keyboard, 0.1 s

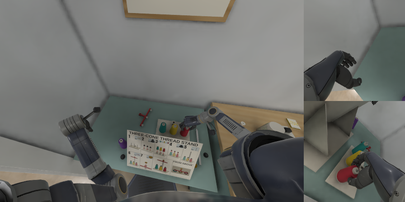R 253 710 304, -1 100 0, -99 -1 10, 38, tips 15 19 124, 24 71 125, 6 72 125, -10 42 56, -22 42 51. L -379 568 255, 0 100 0, 76 0 -65, 50, tips 15 -15 124, 21 -79 126, 4 -79 125, -12 -80 122, -27 -82 109. Base. Camera 824, 0 78 62, 100 0 0

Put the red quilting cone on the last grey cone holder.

R> r10 z6 thumb 0 -2 0 index 0 2 0 middle 0 2 0
